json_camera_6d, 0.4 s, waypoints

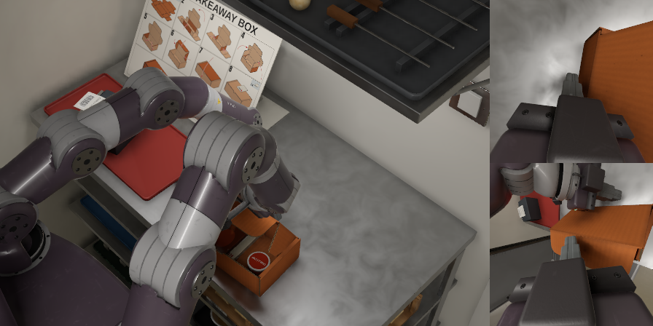R -16 58 1423, -31 6 95, 72 66 20, 0. L 62 113 1584, 29 87 40, -65 49 -58, 0. Base. Camera 1311, 0 -66 -75
{"right": {"position": [-0.016, 0.058, 1.423], "rotation": [0.616, -0.748, 0.247, 0.724, 0.661, 0.196], "gripper": 0.000}, "left": {"position": [0.062, 0.113, 1.584], "rotation": [0.697, 0.091, -0.711, -0.654, 0.488, -0.579], "gripper": 0.000}, "base": [0.000, 0.000, 0.000]}

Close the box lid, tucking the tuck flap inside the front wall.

{"right": {"position": [-0.013, 0.059, 1.429], "rotation": [0.620, -0.745, 0.247, 0.719, 0.665, 0.200], "gripper": 0.000}, "left": {"position": [0.061, 0.114, 1.583], "rotation": [0.707, 0.085, -0.702, -0.645, 0.483, -0.592], "gripper": 0.004}, "base": [0.000, 0.000, 0.000]}
